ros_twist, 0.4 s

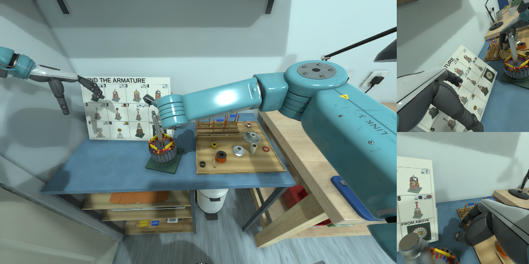R 590 -25 970, 40 34 -85, 61 -79 -3, 5, tips 15 33 124, 16 61 126, 7 44 74. L 666 290 1067, -5 -14 -99, -68 73 -7, 96, tips 15 12 123, 21 -106 124, 4 -106 125. Base. Head -12 42. Camera 177 -17 1303, 73 -15 -67, -21 -98 0

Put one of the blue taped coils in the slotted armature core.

right_twist: {linear: {x: 0.143, y: -0.190, z: -0.001}, angular: {x: 0.14, y: -0.13, z: 0.79}}
right_gripper: {position: 0.005}
right_thumb: {thumb_x: 0.000, thumb_y: 0.000, thumb_z: 0.000}
right_index: {index_x: 0.000, index_y: 0.000, index_z: 0.000}
right_middle: {middle_x: 0.000, middle_y: 0.000, middle_z: 0.000}
left_twist: {linear: {x: 0.000, y: 0.000, z: 0.000}, angular: {x: 0.00, y: 0.00, z: 0.00}}
left_gripper: {position: 0.096}
left_thumb: {thumb_x: 0.000, thumb_y: 0.000, thumb_z: 0.000}
left_index: {index_x: 0.000, index_y: 0.000, index_z: 0.000}
left_middle: {middle_x: 0.000, middle_y: 0.000, middle_z: 0.000}
cmd_vel: {linear: {x: 0.000, y: 0.000}, angular: {z: 0.000}}
head: {pan: 0.00, tilt: 0.00}
